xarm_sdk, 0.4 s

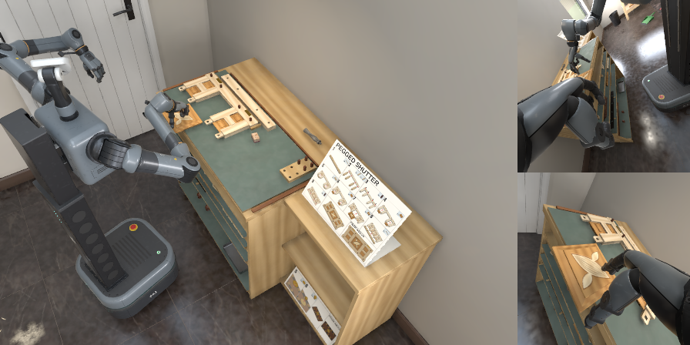R 520 12 913, 0 -1 -100, 96 29 0, 93, tips 17 -9 123, 28 98 126, 6 103 125, -13 40 67. L 368 452 1004, 0 0 -100, -17 99 0, 20, tips 17 -21 107, 26 -72 109, 6 -44 75, -13 -40 67. Base. Camera -308 -1322 2294, 47 45 -76, 69 -72 0
right.set_servo_cartesian([520.3, 11.8, 913.3, 179.9, 0.4, 107.0])
right.set_gripper_position(827)
right.move_thumb(16.9, -9.3, 123.0)
right.move_index(28.3, 98.2, 125.9)
right.move_middle(5.6, 102.9, 124.9)
right.move_ring(-13.1, 40.0, 66.8)
left.set_servo_cartesian([367.9, 452.1, 1003.7, -179.8, 0.1, -170.2])
left.set_gripper_position(179)
left.move_thumb(17.0, -21.1, 107.3)
left.move_index(26.3, -71.8, 108.9)
left.move_middle(5.6, -44.0, 74.5)
left.move_ring(-13.1, -40.2, 66.6)
base.move(0.0, 0.0, 0.0)

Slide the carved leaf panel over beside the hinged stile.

right.set_servo_cartesian([509.0, 30.8, 913.0, 180.1, 0.2, 123.9])
right.set_gripper_position(832)
right.move_thumb(16.6, -9.0, 122.5)
right.move_index(28.5, 102.4, 124.3)
right.move_middle(5.6, 102.8, 125.0)
right.move_ring(-13.3, 39.9, 66.2)
left.set_servo_cartesian([367.9, 452.2, 1003.7, -179.8, 0.1, -170.2])
left.set_gripper_position(178)
left.move_thumb(17.0, -21.4, 107.2)
left.move_index(25.8, -71.0, 108.8)
left.move_middle(5.6, -43.3, 74.4)
left.move_ring(-13.1, -40.7, 66.6)
